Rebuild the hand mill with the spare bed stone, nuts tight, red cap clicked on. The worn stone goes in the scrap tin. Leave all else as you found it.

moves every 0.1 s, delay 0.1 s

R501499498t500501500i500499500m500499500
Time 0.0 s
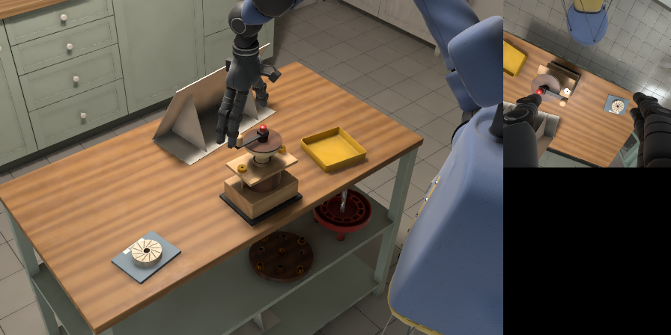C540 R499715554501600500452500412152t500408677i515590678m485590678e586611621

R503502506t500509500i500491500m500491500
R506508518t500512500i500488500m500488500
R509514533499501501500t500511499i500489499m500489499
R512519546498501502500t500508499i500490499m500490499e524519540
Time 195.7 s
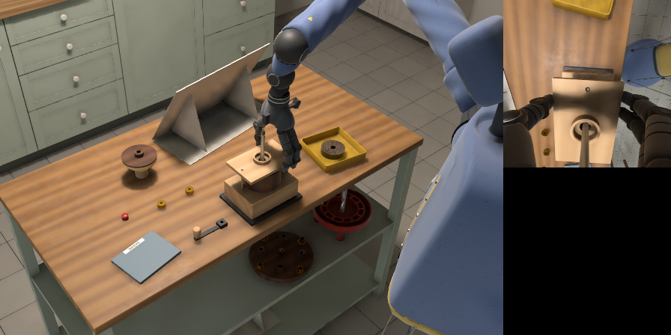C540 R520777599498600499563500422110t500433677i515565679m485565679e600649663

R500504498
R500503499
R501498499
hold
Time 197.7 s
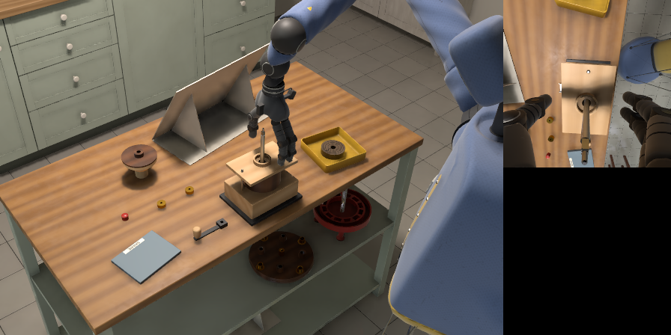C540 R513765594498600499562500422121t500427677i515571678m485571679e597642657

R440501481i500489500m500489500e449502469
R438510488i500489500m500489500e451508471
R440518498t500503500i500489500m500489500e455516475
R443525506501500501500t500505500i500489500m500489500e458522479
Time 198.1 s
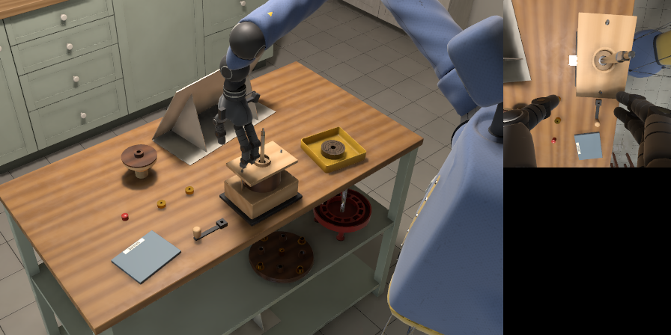C540 R487764585500600499562499422096t500439677i515558678m485558679e575642643

R448531513501500501500t500508500i500488500m500489500e461527483
R453537517501500501500t500508500i500488500m500488500e465531486
R462545519t500508500i500488500m500488500e470535491
R472548517t500511500i500488500m500488500e475536495
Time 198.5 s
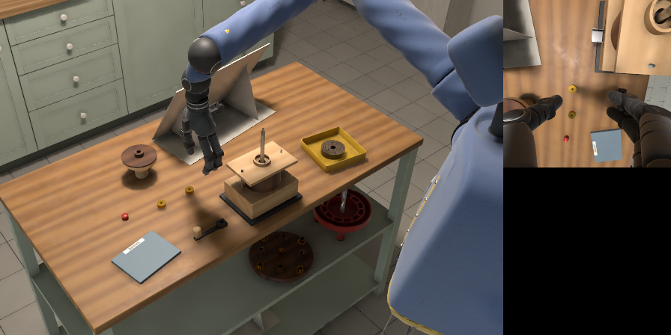C540 R464778590501600499562499422075t500447677i515543678m485545679e557652634

R484542512t500512500i500487500m500487500
R493533506501500501500t500512499i500489499m500488499
R499517503t500513499i500494499m500494499
R501505500t500513500i500497500m500496500
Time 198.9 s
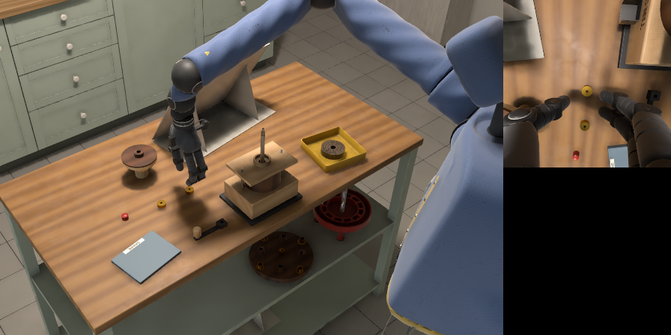C540 R455796595501600499562499422047t500460677i515529678m485530678e549664633

Rt500505499i500495499m500495499
Rt500502500i500499500m500498500
Rt500504499i500498499m500497499
Rt500513497i500493498m500493498
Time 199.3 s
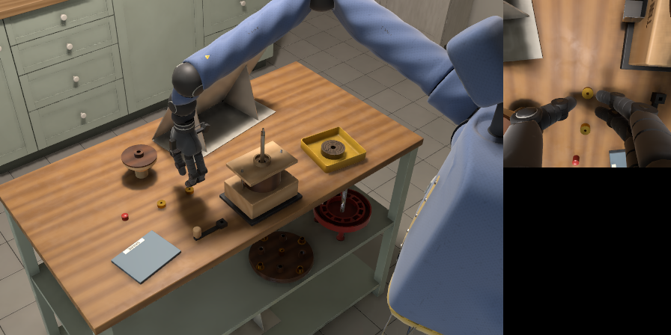C540 R455797596500600500562500422032t500470676i515524677m485524678e549665633

Rt500501500i500499500m500499500
R500499499t500498501i500503501m500503501
hold
hold
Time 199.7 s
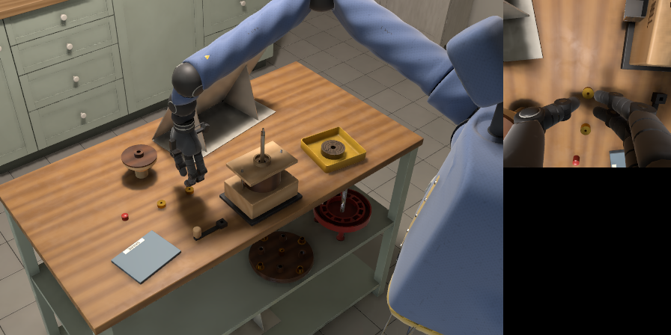C540 R455797596500600500562500422025t500475676i515522677m485522677e549665633

hold
R501507499
R501517499
R501522499
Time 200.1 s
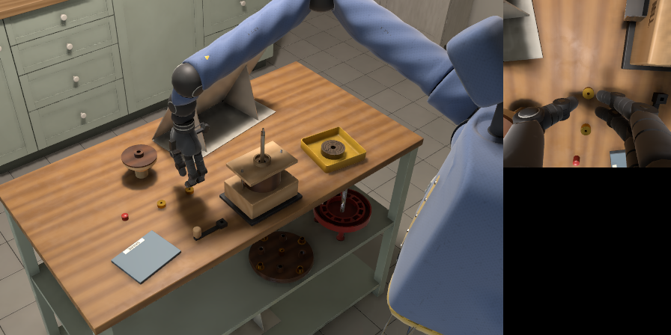C540 R455799596500600500562500422029t500473676i515525678m485525678e548666633

R501522499t500503500i500497500m500497500
R501517499t500502500i500499500m500498500
R502512499t500502500i500498500m500498500e496510500
R501505499t500503500i500498500m500498500e498503499
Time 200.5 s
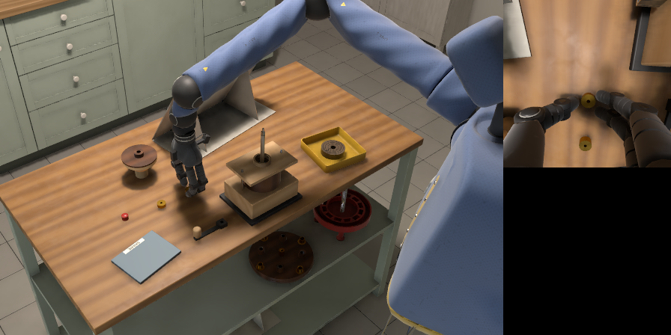C540 R455808596501600500562500422026t500475676i515524678m485523678e546672634

Rt500507498i500495499m500495499
Rt500501500i500499500m500499500
Rt500502501i500497501m500497501
Rt500502501i500497501m500496501
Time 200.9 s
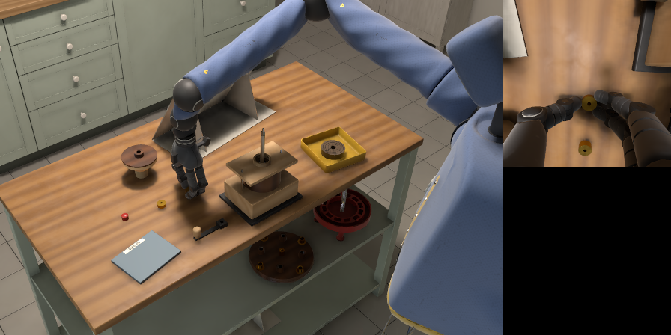C540 R455810596500600500562500422019t500479675i515521677m485520677e546672634

Rt500504500i500496500
Rt500502500i500494500m500494500
Rt500504499i500497499m500496499
Rt500508497i500494498m500494497
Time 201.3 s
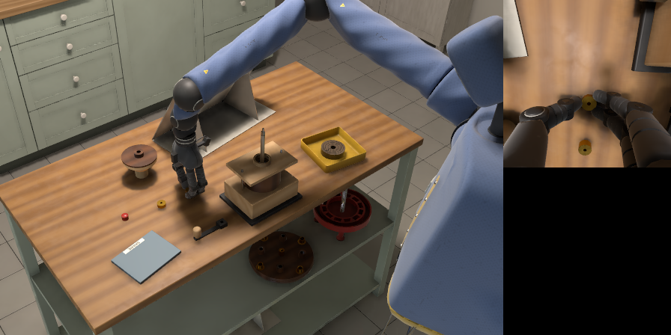C540 R455810596500600500562500422016t500480677i515519679m485518679e546672634

Rt500513495i500492496m500492496
Rt500512495
Rt500512496i500491497m500491497
hold
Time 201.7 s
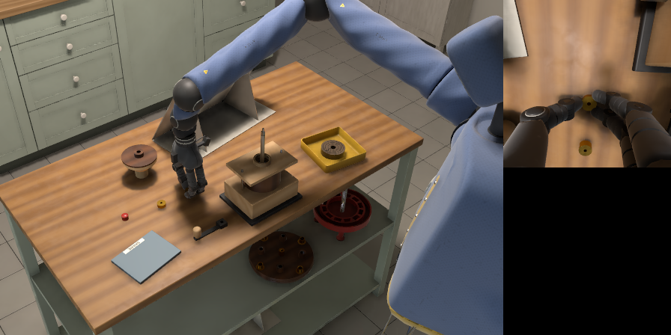C540 R455810596500600500562500422014t500481676i515518678m485517678e546672634

hold
hold
R501484499500499500500
R503468501500497500500
R513456510500491500500
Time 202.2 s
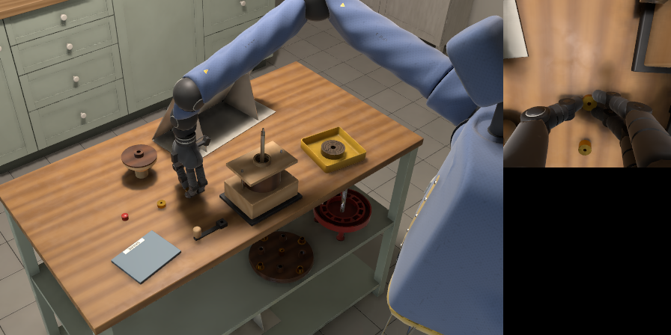C540 R455808596500600500563500422013t500482676i515518678m485517678e547671634

R525454518500484500500
R536455524500477500500e537473524
R543459525500473499500e542478528
R548463522500471499500
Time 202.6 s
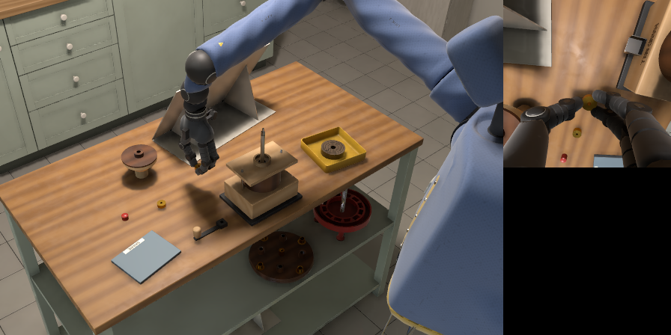C540 R465789603499600500578501438013t500482676i515518678m485517678e560658641

R551466516500469499500
R554468510501468499500e547486526
R557470505501468498500e547490525
R559473499500469498500e547485518
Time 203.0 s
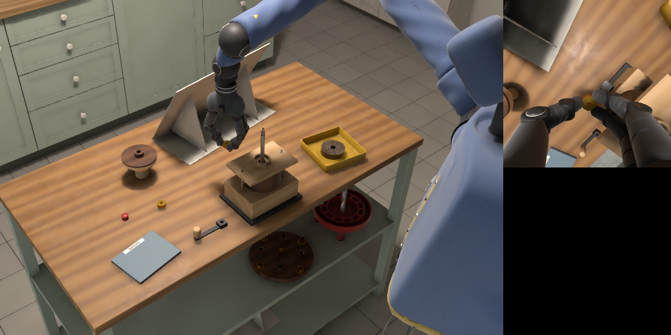C540 R486774611498600500598502479013t500482676i515518678m485517678e582648652

R558474492500471498500e546481512
R556476484500474498500e541483509
R552479480500478498500e536486507
R540484481500485499500e526490504
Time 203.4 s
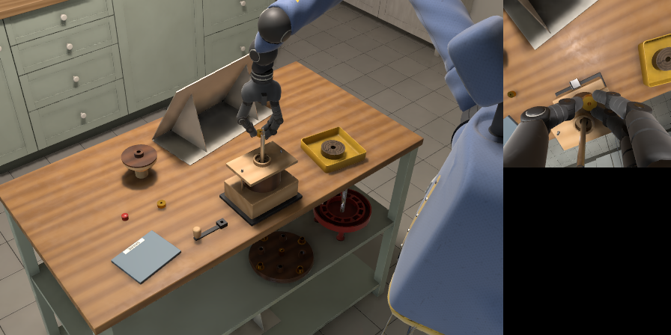C540 R511764609499600500598501521013t500482676i515518678m485517678e603640658

R527490484500491499500
R514496490
R505501496
hold
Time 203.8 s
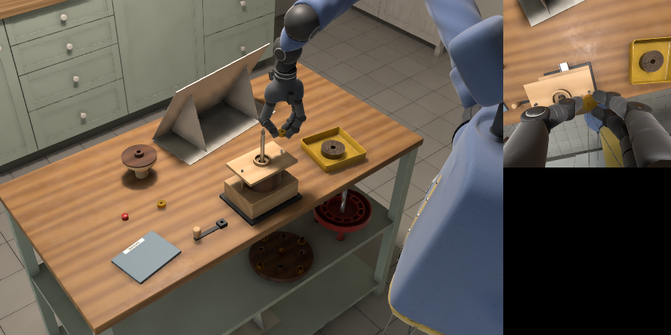C540 R524759603499600501593501536013t500482676i515518678m485517678e611636659

R500500498499499499500
hold
R501499498
hold
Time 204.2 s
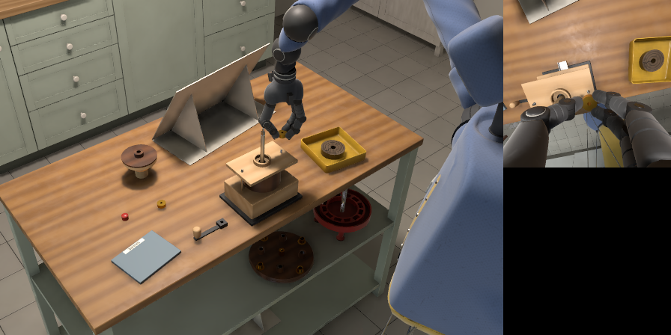C540 R524760603500600500593500537013t500482676i515518678m485517678e611637660

hold
R500499499
hold
R500500498
R500509498501501500500
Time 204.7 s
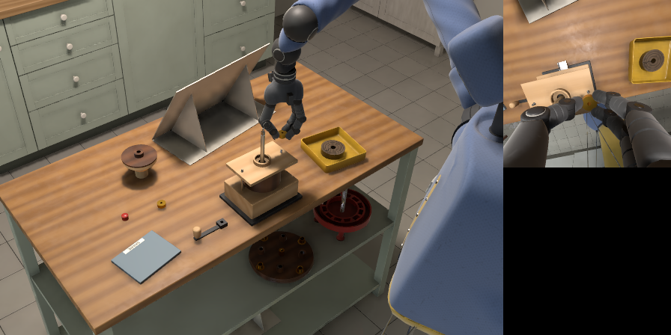C540 R524760603500600500593500537013t500482676i515518678m485517678e611637660

R500520498
R500524499
R501522499e493512505
R501516499
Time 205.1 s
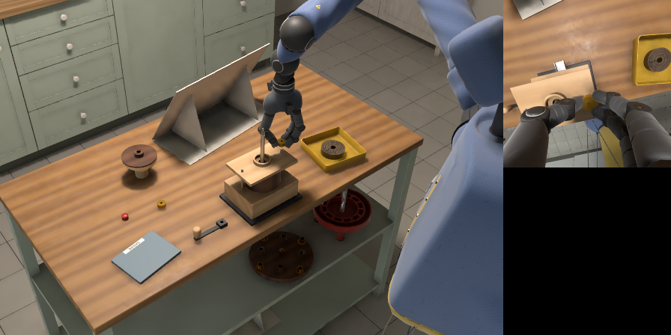C540 R524769603500600500593500536013t500482676i515518678m485517678e607641661

R501510498
R501504498
hold
hold
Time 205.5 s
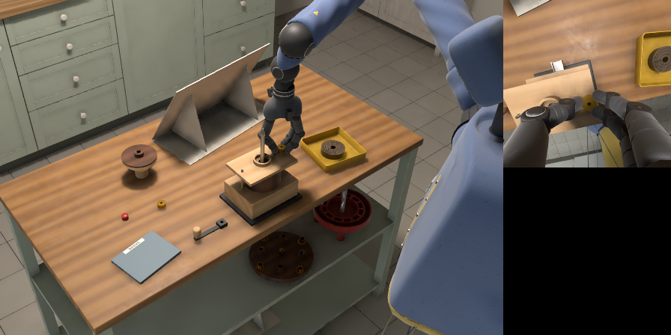C540 R524773603500600500593500536013t500482676i515518678m485517678e605643661

R500500500500520500500t500514494i500489496m500489496
R500500500500540500500t500520491i500484494m500484494e502508506
R501500500500547501500
R501500500500548500500t500520491e502508506
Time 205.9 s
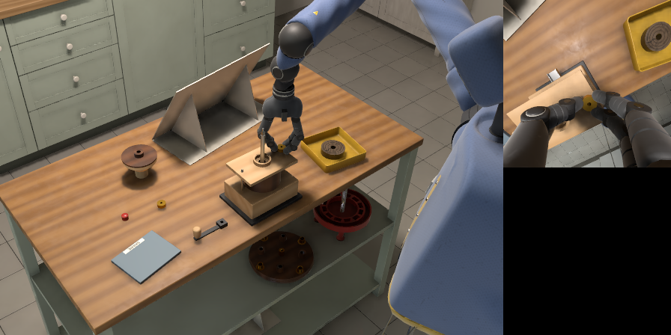C540 R524773603500600500600500500012t500482676i515517678m485517678e605644662

R502500500499548500500i500484494
R502500500500548500500e502509506
R502499499500548500500
R502500499500548500500e501508505
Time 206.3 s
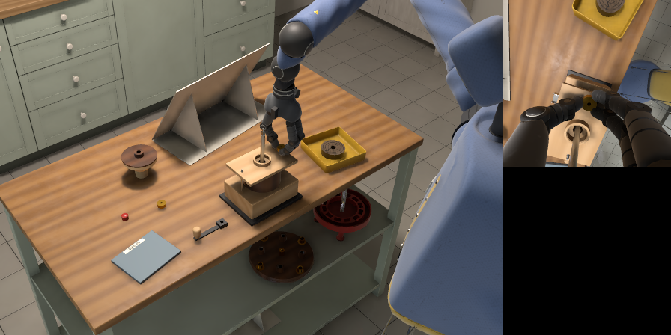C540 R524773604500600500575500434012t500482676i515517678m485517678e606647664

R502500499500548500500
R502499498500548500500e501508504
R502500498500548500500t500516494i500488496m500488496
R502500498500548500500t500505498i500496499m500496499e501508504
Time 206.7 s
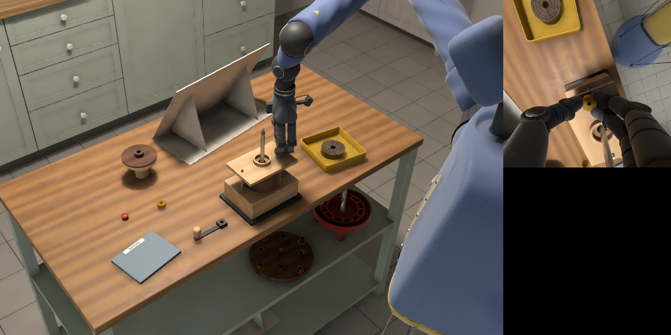C540 R525773604500600500514500401012t500482676i515517678m485517678e606650666

R501500498500547500500t500499500i500501500m500501500
R501500498500534500500t500498500i500502500m500502500
R501500498500517500500t500498500i500503500m500503500
R500499498500491500500t500497500i500504500m500504500e501499500
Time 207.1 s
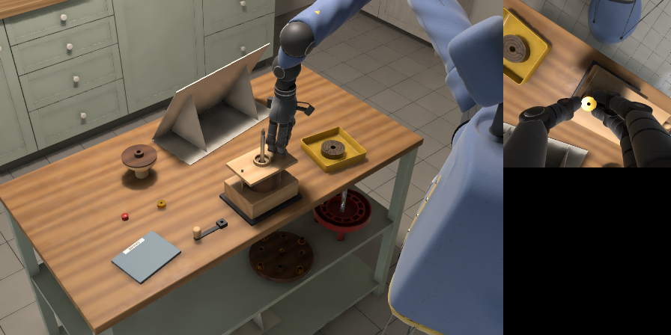C540 R525773604500600500458500409017t500479677i515519678m485519678e606653667

R500498498500467500500t500496500i500505500m500505500
R500498498501455500500i500503500e501495498
R500498499501453500500m500502500
R499497499500453500500e501495498
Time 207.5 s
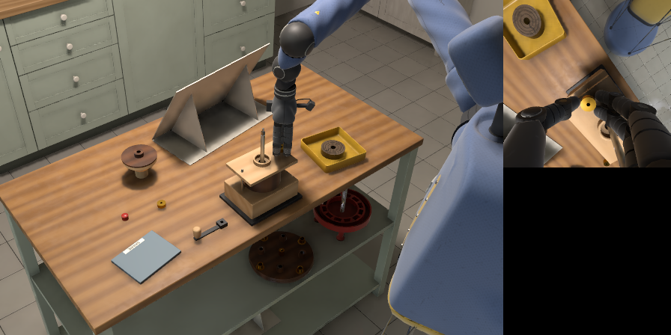C540 R525773604500600500505500400025t500475677i515523678m485524678e606651666

R499498499500452500500
R499498498500452500500e500495498
R500498498501453500500
R500498498501453500500e500495497
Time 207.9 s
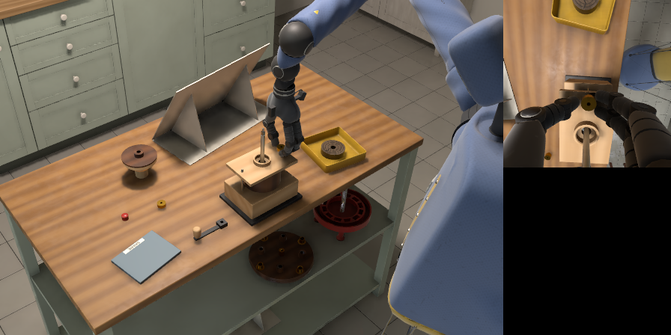C540 R524773604500600500569500428026t500475677i515523678m485524678e606648665

R501499497500453500500
R500498497500452500500t500503500i500498500m500497500e502495498
R500498498500452500500t500504499i500497499m500497499
R500498498500453500500t500502500i500498500m500498500e501495497
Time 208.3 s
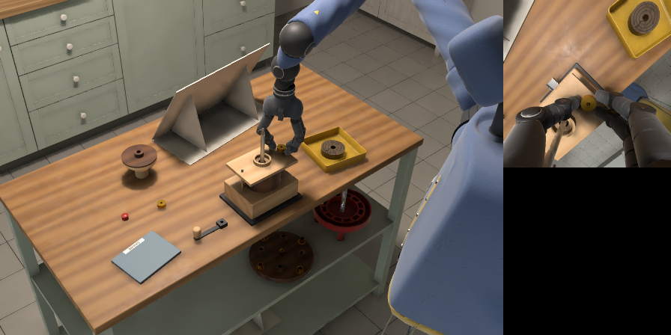C540 R524773603500600500600500492023t500477677i515522678m485523678e606645663

R501499498500464500500t500505499i500497499m500496499
R501498498500480500500t500512495i500491497m500491497
R501498499500504500500t500519492i500486495m500485495
R501499499500529501500t500516493i500489496m500489496
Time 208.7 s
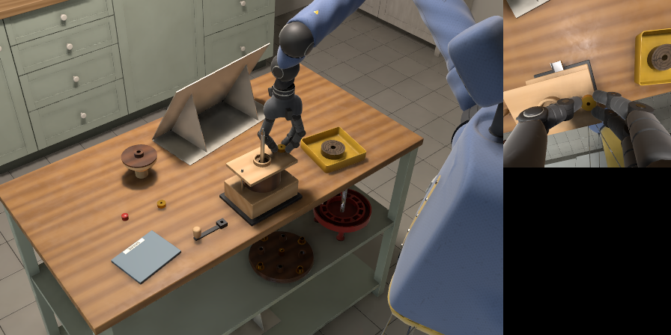C540 R524773603500600500594500534015t500480676i515517676m485518677e606643662

R501498499500544501500t500513495i500493498m500491497e501507504
R501498500500548500500t500512496i500494499m500492498
R501498499500548500500t500511496i500495499m500493498e500507504
R501498499500548500500
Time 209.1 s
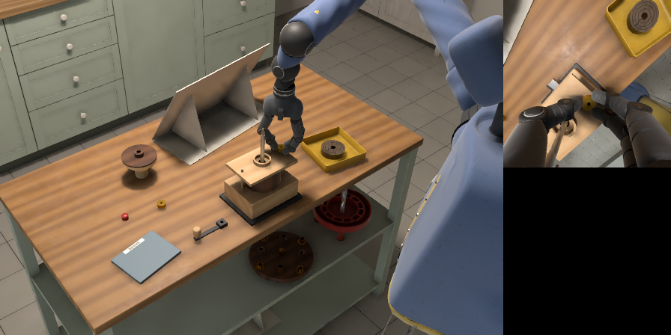C540 R524773603500600500596500471014t500481676i515517677m485517677e606646663

R501499499500548500500t500508497i500497499m500495498e501508505
R501499499500548500500t500507497i500498499m500496498
R501499499500547500500t500505498i500499500m500497499e501508505
R501499499500547500500
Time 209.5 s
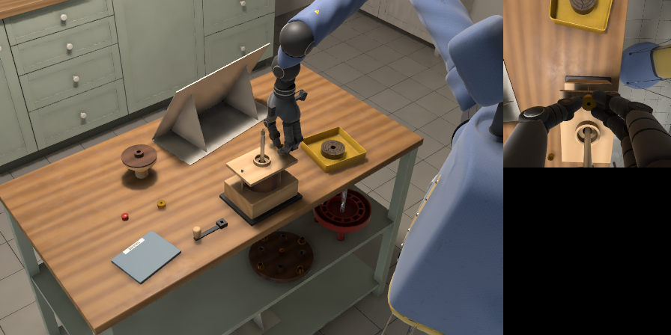C540 R524773604500600500553500415014t500481676i515517677m485518677e606648665

R501498498500548500500t500507498i500497500m500495499e502507504
R501499498500548500500i500496499
R501499498500547500500t500508497m500494498e502507505
R501499498500539500500t500504498i500498499m500497499
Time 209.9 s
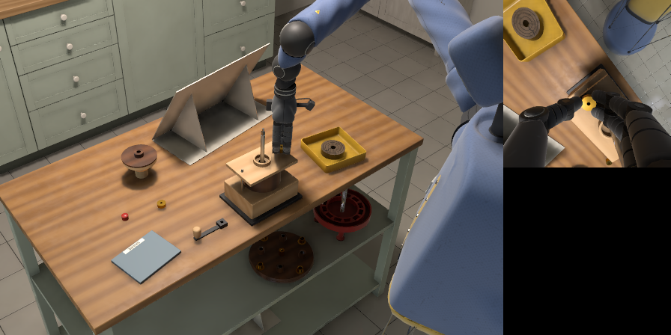C540 R525773604500600500484500401014t500480676i515517677m485518677e606651666

R500499498500524500500t500501500i500501500m500500499
R500499499500502500500t500499500i500502500m500502500
R500499499500476500500t500498500i500503500m500503500e501498499
R499499499501458500500t500497499i500503500m500503500
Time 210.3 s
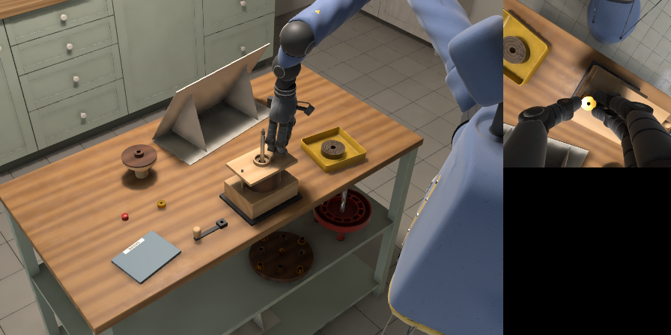C540 R525773604500600500464500407017t500479676i515519677m485519677e606652667

R499498498501452500500t500498500e501496499
R500498498500452500500t500499500
R500498499500453500500e502496498
R500499499500453500500i500501500
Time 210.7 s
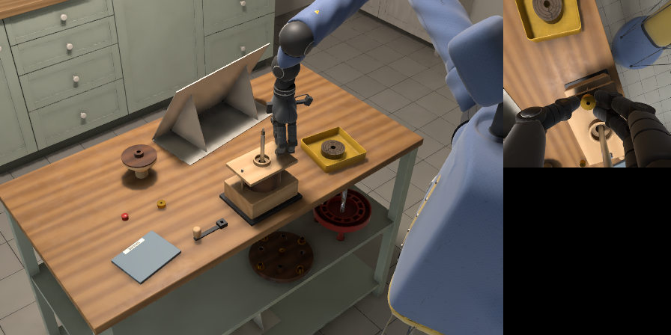C540 R525773604500600500533500406022t500477676i515521677m485522677e606650666

R500499498500452500500t500499500m500501500e501495498
R500499498501452500500i500502501m500501501
R500498497501453500500m500501501e500495498
R500498497500453500500m500501501
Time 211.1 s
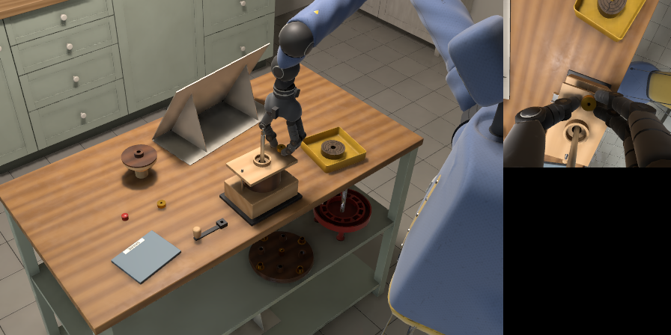C540 R524773604500600500587500451024t500476676i515522678m485523678e606647664

R500498498500453500500e502495498
R500499498500453500500t500504499i500496499m500496499
R501499497500457500500t500504501i500496500m500496500e501496498
R501499498500473500500t500505498i500495498m500494498
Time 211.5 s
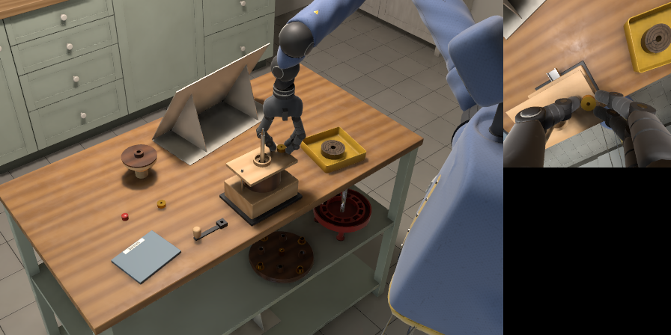C540 R524773603500600500598500519021t500478676i515521678m485522678e605644662

R500498499500494501500t500512495i500490496m500490496
R500498499500520501500t500517492i500487495m500487495
R501498499500539500500t500514494i500490497m500489496e500506504
R501498499500546500500t500515494i500490497m500488496
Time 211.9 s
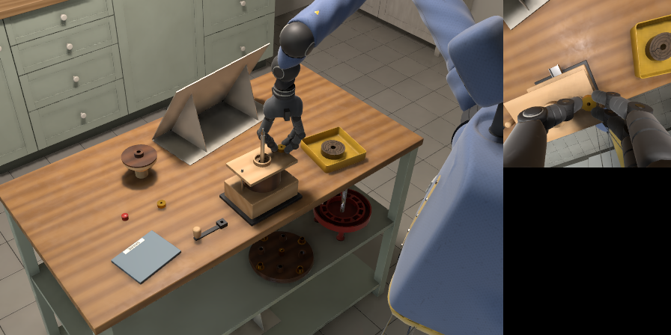C540 R524773603500600500599500513013t500481675i515516676m485517677e606644663

R501498499500548500500e501508505
R501498499500548500500t500516494i500489497m500487496
R501498499500547500500m500488496e501508504
R501498499500547500500
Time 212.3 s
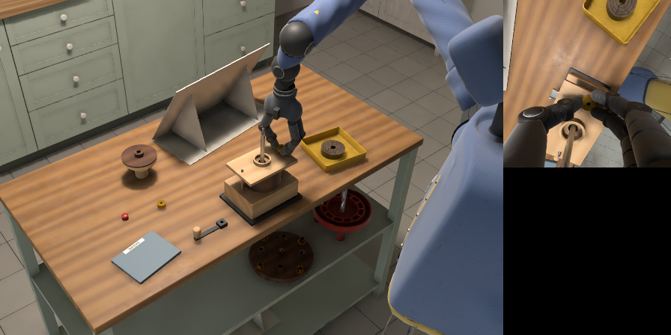C540 R524773603500600500584500445013t500481675i515516677m485517677e606647664

R501498499500548500500t500513495i500492497m500491497e502507505
R501499499500548500500t500509497i500495498m500493498
R501499499500548500500t500507497i500496498m500495498e502508505
R501499499500547500500t500505498i500497499m500496498
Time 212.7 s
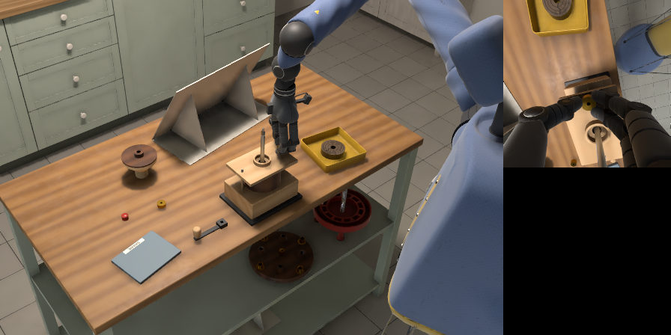C540 R525773604500600500527500404014t500481676i515516677m485517677e606649665

R501499498500547500500i500498499e502507505
R501499498500545500500t500504499m500497499
R501499498500531500500t500502500i500499500m500499500
R500499498500515500500t500499500i500501500m500501500
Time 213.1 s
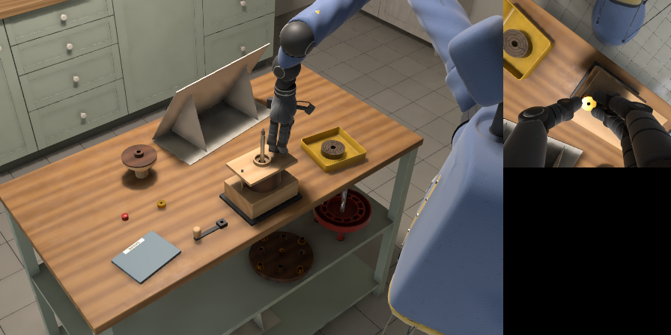C540 R525773604500600500461500408015t500480676i515517677m485518677e606652667

Rt500498500i500502500m500502500
R500499499t500498500i500503500m500503500
hold
hold
R500498498500481500500i500501500e501497499
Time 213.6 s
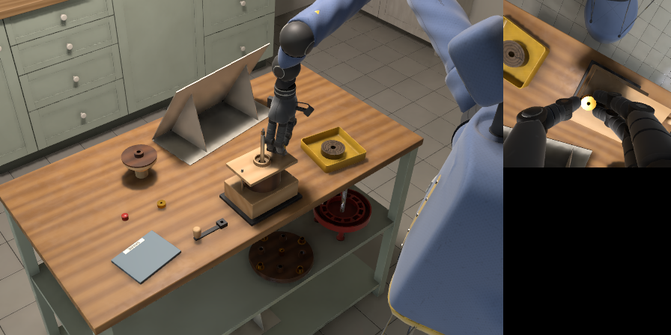C540 R525773604500600500455500411020t500478676i515520677m485521677e606653667

R500498498501461500500
R500498498501453500500i500501500m500501500e501495498
R500499499500452500500t500499500i500502500
R500499499500452500500t500499500e502496499
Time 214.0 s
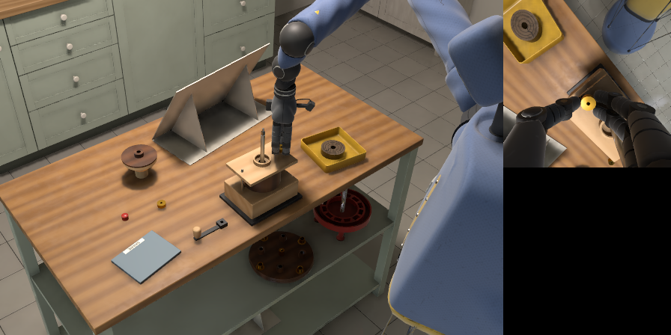C540 R525773604500600500499500400021t500477676i515521677m485522678e606651666

R500499499500453500500m500501500
R499498498500453500500t500499500e501495498
R499498497500452500500i500501500
R500498497501452500500i500501501e501495498
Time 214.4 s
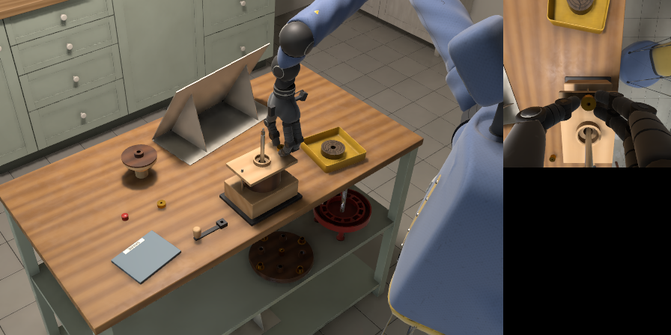C540 R524773604500600500565500424024t500476676i515522677m485523678e606648665

R501499498501453500500
R500499498500453500500t500503501i500498501m500497501e501495498
R500498498500453500500t500501500i500499500m500499500
R501498498500454500500t500501500i500498500m500499500
